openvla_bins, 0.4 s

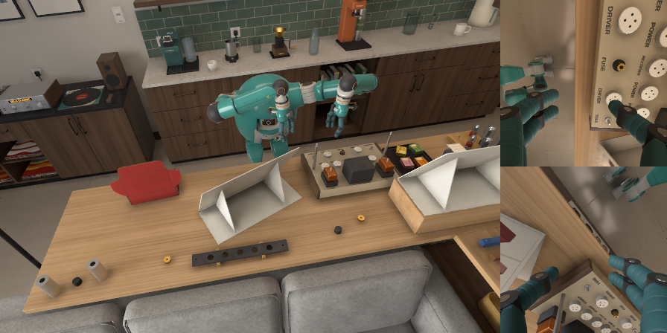R 173 -151 1337, 20 76 62, 46 -64 62, 63, tips 0 -41 145, 12 39 147, -12 40 147. L 395 -177 1353, -6 74 67, 14 67 -73, 63, tips 0 41 145, 12 -39 147, -12 -40 147. Base. Camera 1854, -7 -73 -68

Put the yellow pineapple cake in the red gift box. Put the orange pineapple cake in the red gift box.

128 128 128 128 128 128 128 128 128 128 128 128 128 128 128 128 128 128 128 128 128 128 129 128 128 128 128 128 128 128 128 128 130 184 131
